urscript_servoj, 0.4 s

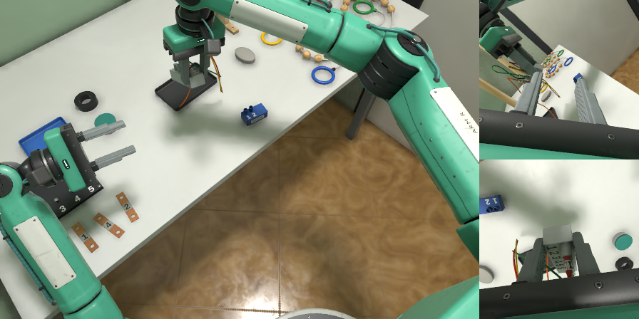R joints 95 18 -75 63 91 -100 46, 733 -97 222, 3 13 -99, 2 99 13, 34. L joints 48 8 -2 81 97 -97 73, 663 98 230, -9 -99 -8, -56 12 -82, 42. Torso joints 465. Camera 228 124 781, 42 -28 -86, -57 -82 -1
servoj([1.6632, 0.3225, -1.3142, 1.0933, 1.5874, -1.7463, 0.8116]) # right
rq_move(176) # right
servoj([0.8328, 0.1363, -0.0269, 1.4217, 1.6999, -1.6859, 1.2825]) # left
rq_move(158) # left
set_torso([0.465])

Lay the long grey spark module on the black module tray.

servoj([1.6914, 0.3060, -1.3855, 1.1114, 1.3963, -1.7050, 1.2466]) # right
rq_move(255) # right
servoj([0.8310, 0.1363, -0.0271, 1.4216, 1.6995, -1.6859, 1.2811]) # left
